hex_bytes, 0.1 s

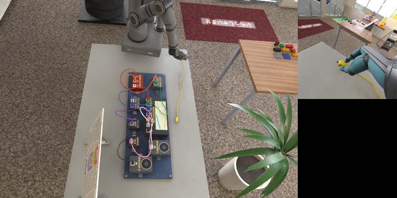R 380 1136 1066, -1 93 37, 100 -2 8, 4, tips 13 27 104, 14 48 106, 6 38 53. Base. Camera 1184, 9 85 52, 99 -11 0

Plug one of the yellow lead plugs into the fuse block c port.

84680885A800800800FFF80B8217E880F7DC7E6800800800800800800
